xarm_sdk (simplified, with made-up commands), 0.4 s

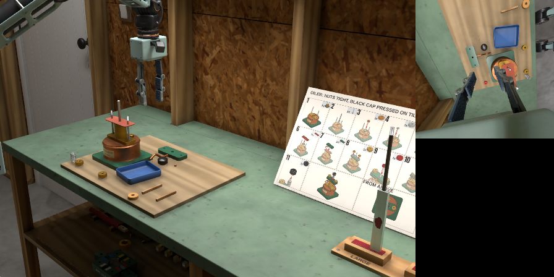R 632 37 218, 0 1 -100, -100 0 0, 52. Base. Camera -305 -1130 650, 66 66 -36, 70 -71 0
arm.set_servo_cartesian([631.9, 37.3, 217.9, -179.7, 0.3, -90.1])
arm.set_gripper_position(323)
base.move(0.0, 0.0, 0.0)

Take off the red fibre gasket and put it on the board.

arm.set_servo_cartesian([567.3, 91.1, 243.4, -180.3, 0.6, -90.1])
base.move(-0.1, 0.1, 0.0)
